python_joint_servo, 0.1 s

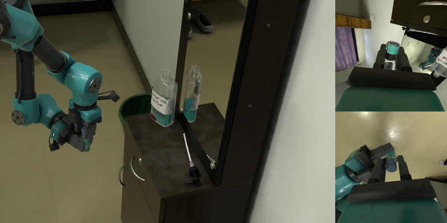R joints -17 69 87 -34 36 -168, 686 -21 107, 0 0 -100, 57 -82 0, 33. L joints -6 80 103 -30 -65 -18, 685 -20 54, 72 -65 -25, 67 74 0, 26. Camera 643 -1311 1254, 17 75 -63, 98 -16 8
right.servo_j([-0.289, 1.203, 1.511, -0.598, 0.620, -2.940])
right.gripper.move(0.033)
left.servo_j([-0.104, 1.390, 1.796, -0.520, -1.136, -0.310])
left.gripper.move(0.026)

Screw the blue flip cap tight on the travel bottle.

right.servo_j([-0.289, 1.203, 1.511, -0.600, 0.619, -2.961])
left.gripper.move(0.000)
